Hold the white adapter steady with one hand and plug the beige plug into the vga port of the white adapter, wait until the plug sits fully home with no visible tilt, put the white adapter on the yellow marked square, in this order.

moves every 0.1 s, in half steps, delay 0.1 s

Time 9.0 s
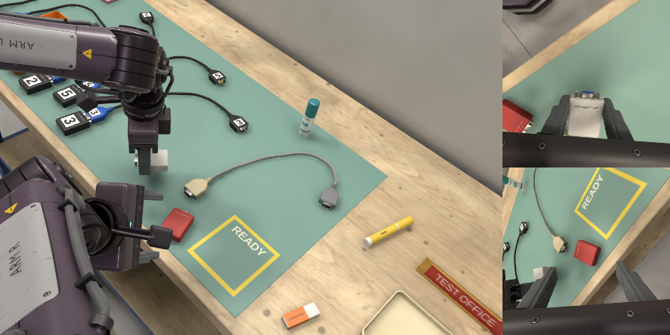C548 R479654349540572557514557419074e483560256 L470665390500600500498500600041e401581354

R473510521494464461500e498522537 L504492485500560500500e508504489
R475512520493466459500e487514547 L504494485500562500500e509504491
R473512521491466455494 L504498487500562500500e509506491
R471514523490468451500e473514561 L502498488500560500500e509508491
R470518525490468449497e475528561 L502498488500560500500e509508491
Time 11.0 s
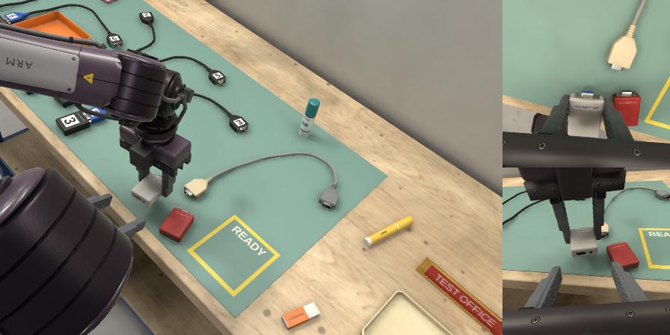C548 R466663361551545573582500443065e470569283 L476665376500600500584500445041e403578350

L490498487e499504504
L492498491
hold
hold
hold
hold
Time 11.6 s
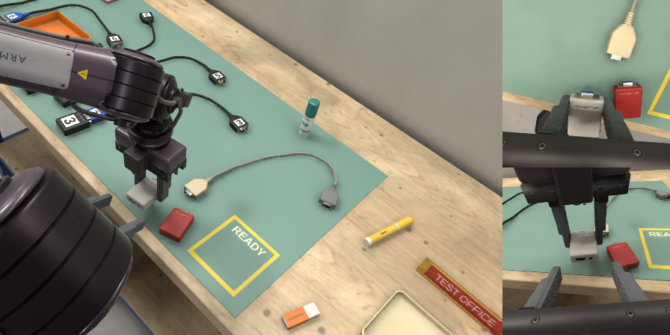C548 R466663361551545573582500443065e470569283 L475665374500600500583500444041e402577351

hold
L498498500
hold
L498500498
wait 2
R501498506e506504497
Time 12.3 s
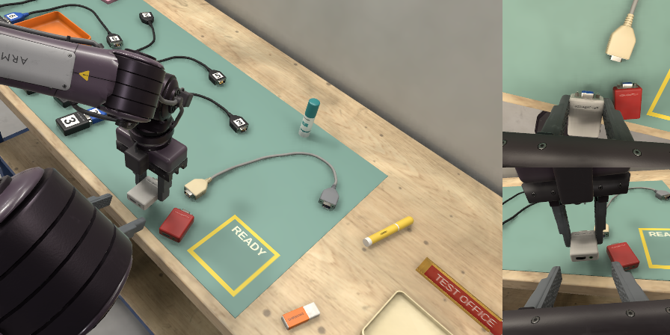C548 R466663361551545573582500443065e470569283 L475665375500600500583500444041e402578350

R506498515e513508492
R514498522e515512492
R516498526e507506495
R514498524e506504497
R509498519e508508497
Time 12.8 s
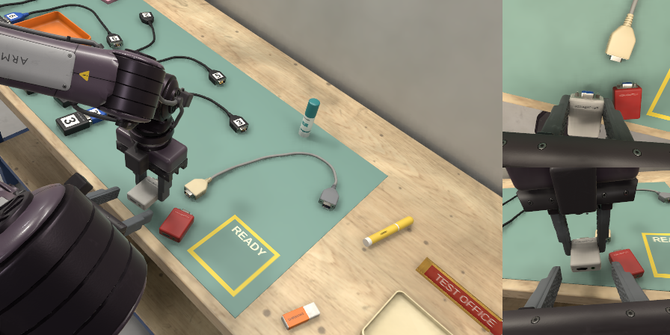C548 R470663366551545573582500443065e473571281 L475665375500600500583500444041e402578350

R506498513e509510494
R503498508e509510494
R503496504e508508497
Re502502500
hold
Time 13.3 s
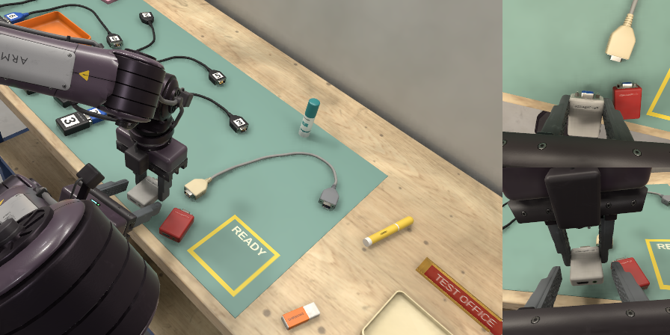C548 R472663369551545573582500443065e475573280 L475665375500600500583500444041e402577351

R496500499500500500460
R498500498500500500460
R498498498500500500460
hold
hold
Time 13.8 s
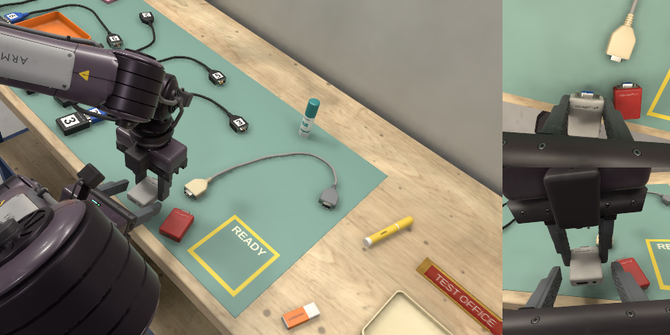C548 R472663369551546573582500443059e475573280 L475665375500600500583500444041e402578351

R498498498500500500460
R498498500500500500460
R498498500500500500490
R498498498500500500490
R498498498500500500490
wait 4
L495498497500500500519
hold
hold
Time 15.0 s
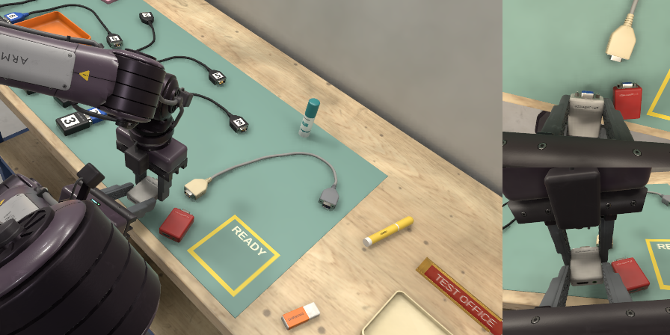C548 R472663369551546573582500443041e475573280 L475665375500600499583500444041e402577350

hold
hold
hold
L498498502502500498460
L501496506504500497460
L504494510507500495474
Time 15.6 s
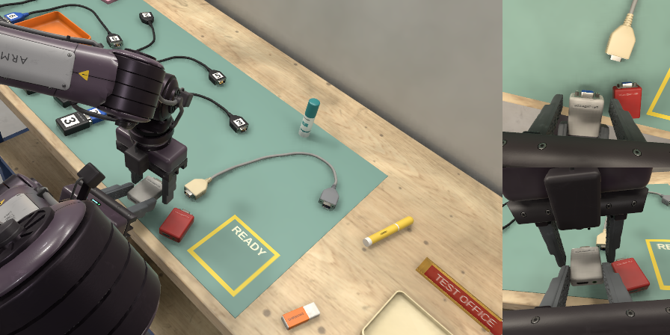C548 R472663369551546573582500443041e475573280 L476665375501600500583500444060e402577351

L510490515509500492500e506514499
L518488521513502492512e508518497
L529488530518504487500e511520494
L536494521518508487506e511522492
L541498518520512487500e513524490
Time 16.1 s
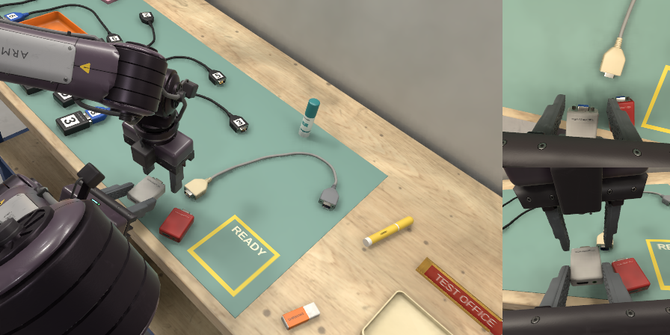C548 R472663369551546573582500443041e475573280 L481663381509599512581500442058e403580351

L545498513520516485500e515524490
L542500509516514487500e513528490
L533500507513512490500e513528490
L521500505509508492500
L509500503505504495497
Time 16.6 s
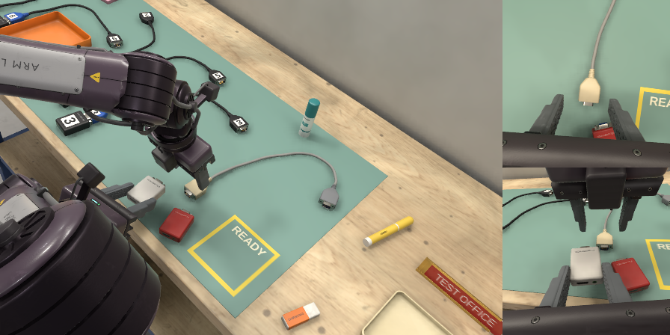C548 R472663369551546573582500443041e475573280 L493663384522595524574500432058e405584349

L500498500
hold
hold
hold
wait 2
L494508499
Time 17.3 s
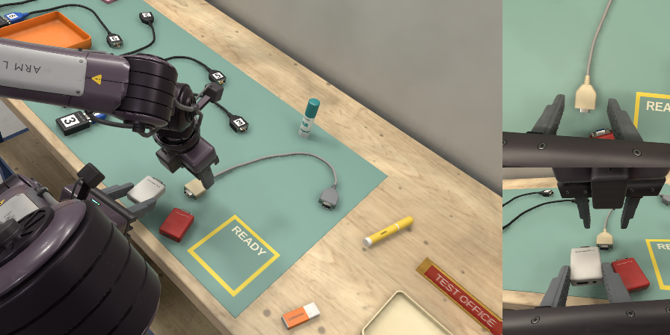C548 R472663369551546573582500443041e475573280 L494663384523594525573500431055e405584349

L493520497
L493532497
L493538497
L496532499
L496526499
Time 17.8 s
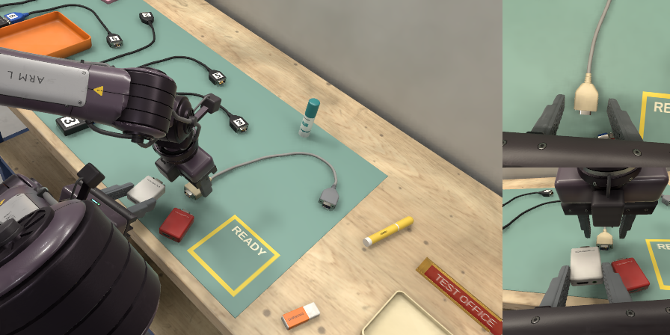C548 R472663369551546573582500443041e475573280 L494671384523594525573500432055e406589350

L495516497e504526501
L495510497500502500500e504522501
Le506514497
L496500499500500500500
hold
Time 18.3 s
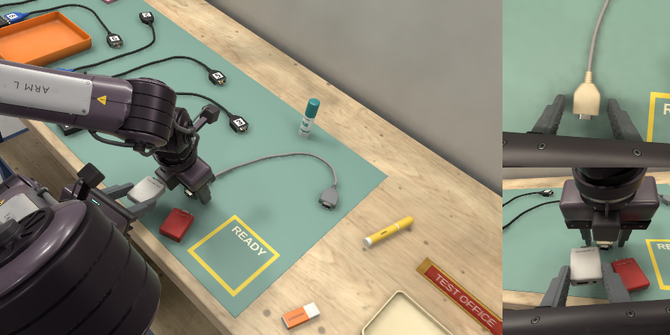C548 R472663369551546573582500443041e475573280 L494674384524594525572500431055e406592350

L494498499500500500460
L494498499500500500460
L496498499500500500460
hold
L495498497500500500460
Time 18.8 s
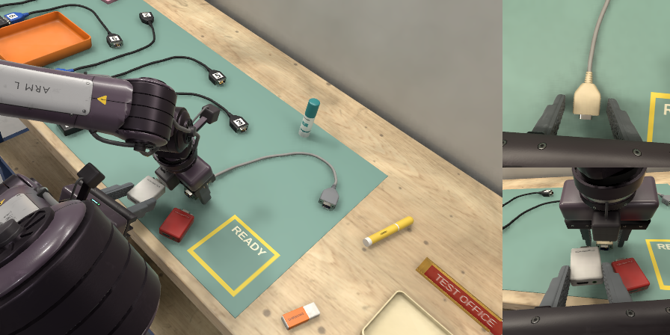C548 R472663369551546573582500443041e475573280 L494674384523594525572500431040e406592350

L493498497500500500466
hold
hold
L496498499
hold
hold
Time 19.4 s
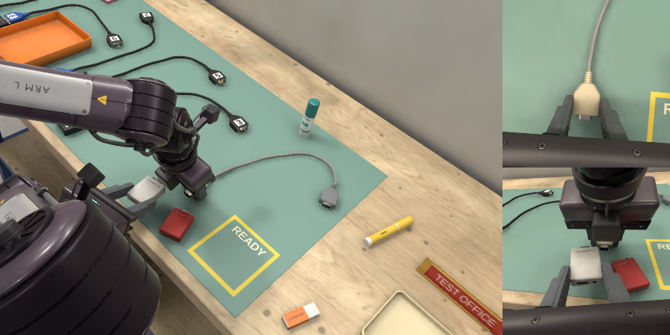C548 R472663369551546573582500443041e475573280 L494674384523594525572500431033e406592350

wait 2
L496492499
L494486499
L492476499500498498500
L490466502500496500500
L483462507500492500500
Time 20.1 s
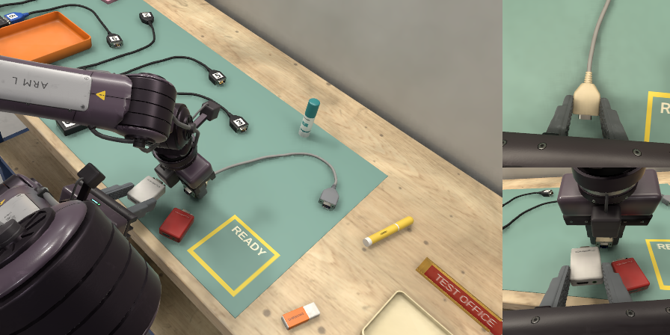C548 R472663369551546573582500443041e475573280 L493670385524594525573500432033e405589351

L473464510500488500500
L466472514500484500500
L463482512500482500500
L466492503500486500500
L469498495500490502500
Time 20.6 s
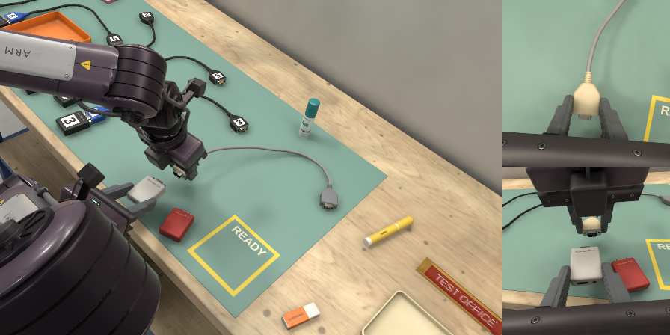C548 R472663369551546573582500443041e475573280 L486663388520594528581500442033e399583357

L476500488
L483498484
L490498485
L492500489
hold
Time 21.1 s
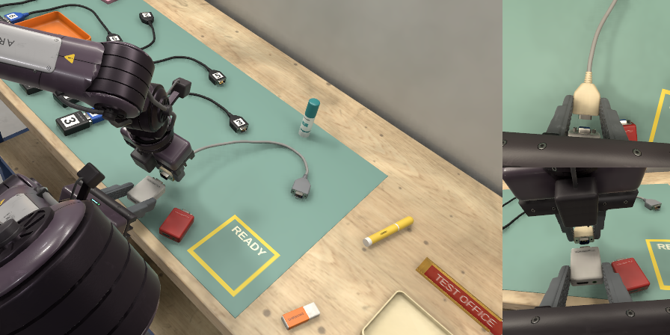C548 R472663369551546573582500443041e475573280 L482663385518594529583501444033e397581360

hold
hold
hold
L495498497
L495498495
L495496495
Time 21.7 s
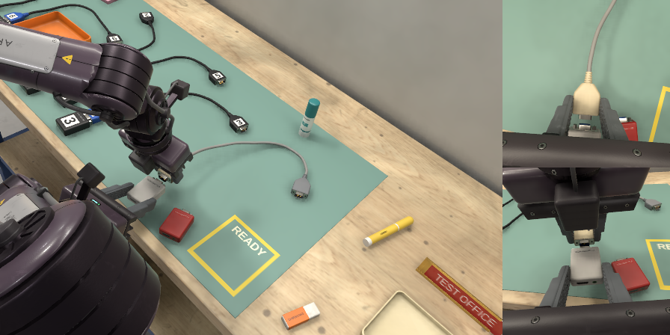C548 R472663369551546573582500443041e475573280 L482664384518594528583501444033e396581360

L495498495
L495498495
L495498493
L495498493500500498500
L495498495
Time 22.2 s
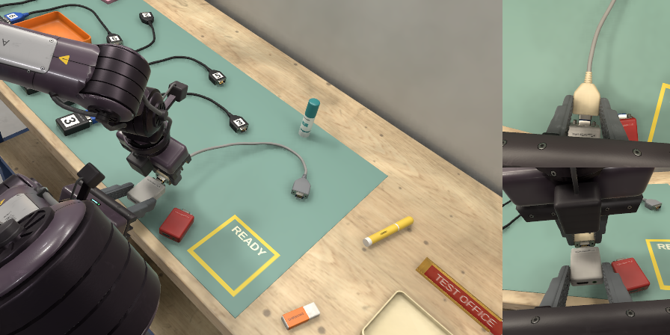C548 R472663369550546573582500443041e475573280 L481664383519594528583500444033e395581361

R500500500 L495498493
R500500502 L492496491
R503500504 L492496489
R505500505 L492496485
R508500509e508510497 L489496483
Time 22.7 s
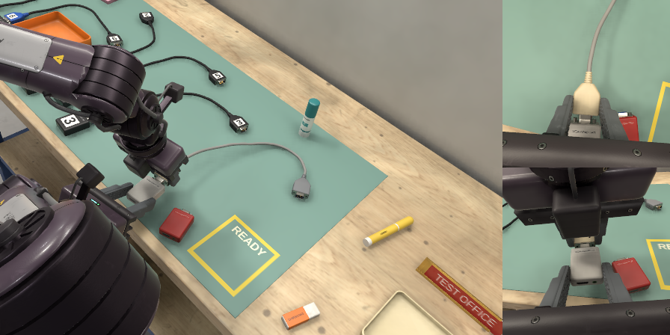C548 R471663370550546573583500443041e475573280 L480664382520593529583500444033e394580362

R508500511e513518494 L489496482496502503500
R510502511e510516496 L488496478
Re504510499
R512500510 L491496479
L491496479
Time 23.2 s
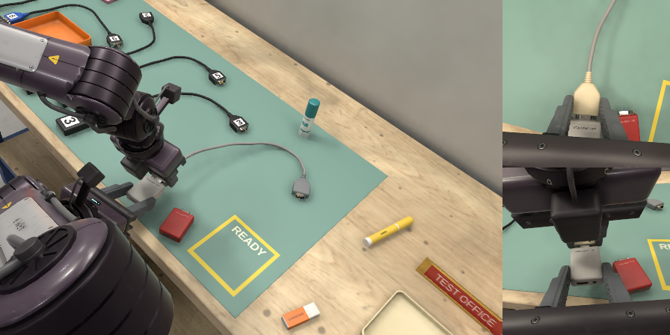C548 R471663370550546573583500444041e477576279 L480664382520593530583500444033e393580363

hold
R509498507 L493496483
R507498503 L496498486
R504498501 L496498490
R502498502 L497500492
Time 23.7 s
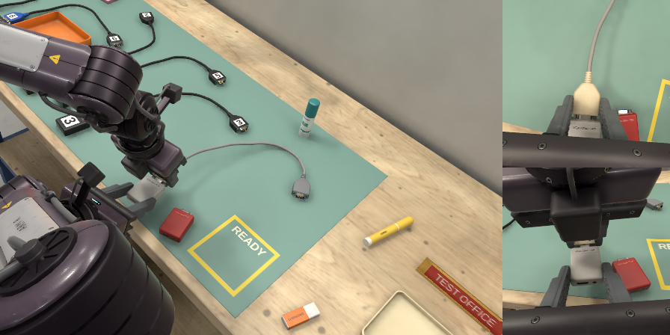C548 R472663370550546573582500443041e478576279 L480663382520594529583500444033e394580362

L497500494
R500498502
L495498495
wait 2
R500498500
L497500496
R500498500 L500500500
R498498498 L500498502
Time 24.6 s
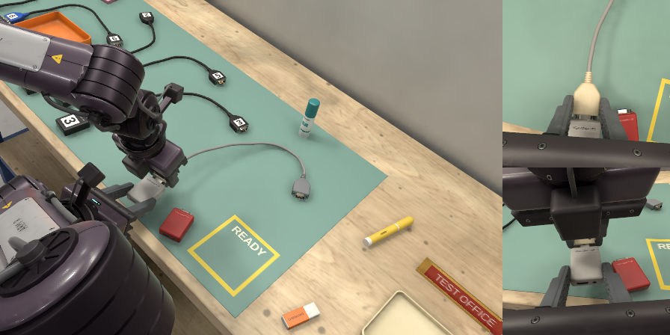C548 R472663370550546573582500443041e478576279 L480664382519594528583500444033e395580362

L498498502
L498498502
hold
hold
L498500502502500500529
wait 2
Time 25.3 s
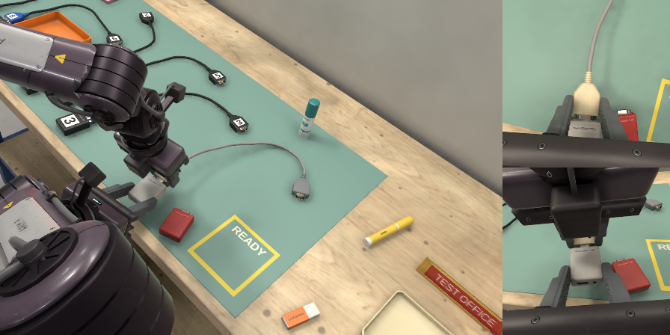C548 R472663370551546573582500443041e477576279 L480664382518594528583500444037e395581361

hold
hold
hold
L498494498500500498460
L497488496500500498460
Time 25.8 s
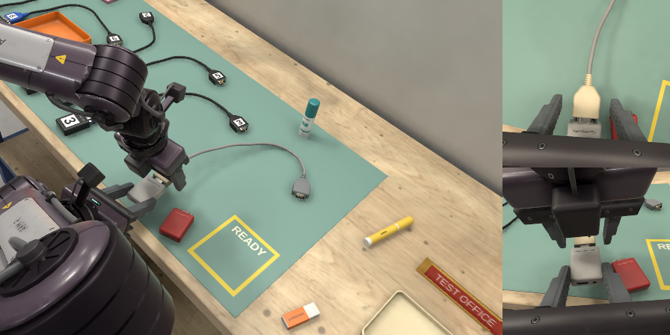C548 R472663370551546573582500443041e478576279 L480663382519594528583500444062e395580362

L495480493500500500470
L492470489
R501498496 L488458488500500500495
R509498492502498500500 L488446486
R522498486500494500500 L487442484500500500507e494462489
